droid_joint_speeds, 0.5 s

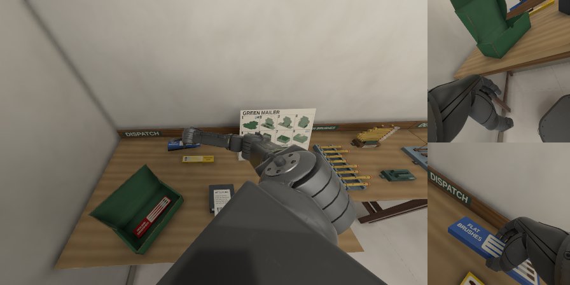R joints 34 42 -48 76 15 -53 83, 611 -335 102, 21 15 -97, 78 -63 7, 40, tips 12 13 104, 18 66 105, 3 65 105, -10 65 102, -23 64 92. L joints -56 45 -17 123 -22 -23 60, 159 210 23, -3 -17 -99, -98 18 0, 50, tips 13 -8 105, 18 -71 105, 3 -70 105, -11 -71 102, -23 -73 92. Torso joints 864. Base. Head -46 49. Camera 103 -58 732, 46 -48 -75, -72 -69 0

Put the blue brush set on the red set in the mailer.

[0.01, -0.01, 0.00, -0.01, 0.00, 0.00, 0.00, 0.69, 0.000, 0.000, 0.000, 0.000, 0.000, 0.000, 0.000, 0.000, 0.000, 0.000, 0.000, 0.000, 0.000, 0.000, 0.000, 0.01, 0.01, 0.00, 0.00, 0.01, 0.00, 0.00, 0.38, 0.000, 0.000, 0.000, 0.000, 0.000, 0.000, 0.000, 0.000, 0.000, 0.000, 0.000, 0.000, 0.000, 0.000, 0.000, 0.000, -0.143, -0.077, -0.080, 0.00, 0.00]
